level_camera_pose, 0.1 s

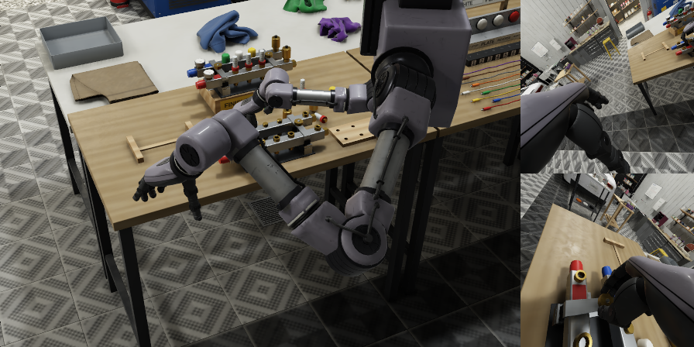R -63 1243 1801, 0 100 -1, -98 0 18, 20, tips 13 29 124, 22 63 125, 5 65 125, -12 42 56, -28 39 52. L -172 877 1039, 0 100 0, 76 0 -65, 96, tips 15 12 123, 26 -105 124, 5 -106 125, -16 -106 122, -40 -102 103. Base. Camera 1335, 0 61 79, 100 1 0
R484811700500600499402500518020t500500500i500500500m500500500r500500500l500500500 L457719510500600500576500435096t500500500i500500500m500500500r500500500l500500500 B500500500

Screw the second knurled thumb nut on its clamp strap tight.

R484811701500600500407500537005t506536483i499484494m500479490r500501500l500501499
